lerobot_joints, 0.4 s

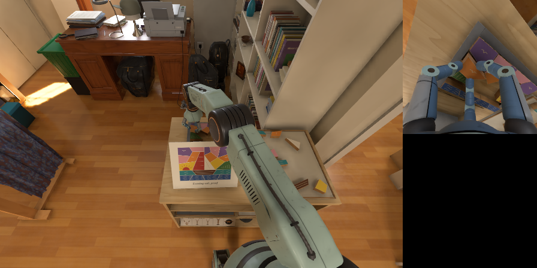R joints -20 73 40 -1 62 105, 645 244 64, 1 1 -100, 10 -99 -1, 30, tips 0 -24 146, 19 11 146, -20 12 146. Torso joints 314. Base. Camera 44 209 798, 60 -1 -80, -1 -100 0
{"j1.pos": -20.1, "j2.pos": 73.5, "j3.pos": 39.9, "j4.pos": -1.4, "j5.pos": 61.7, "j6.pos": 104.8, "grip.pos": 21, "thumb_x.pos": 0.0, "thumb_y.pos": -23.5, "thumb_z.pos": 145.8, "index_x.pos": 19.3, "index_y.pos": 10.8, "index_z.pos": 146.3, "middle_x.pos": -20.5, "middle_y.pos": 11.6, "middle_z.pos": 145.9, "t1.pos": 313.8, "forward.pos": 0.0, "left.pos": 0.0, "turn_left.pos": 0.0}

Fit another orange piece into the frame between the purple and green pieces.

{"j1.pos": -20.2, "j2.pos": 74.1, "j3.pos": 38.8, "j4.pos": -1.9, "j5.pos": 62.1, "j6.pos": 106.6, "grip.pos": 11, "thumb_x.pos": 0.0, "thumb_y.pos": -21.7, "thumb_z.pos": 144.9, "index_x.pos": 15.3, "index_y.pos": 9.8, "index_z.pos": 145.3, "middle_x.pos": -16.2, "middle_y.pos": 9.4, "middle_z.pos": 144.7, "t1.pos": 313.8, "forward.pos": 0.0, "left.pos": 0.2, "turn_left.pos": 0.0}
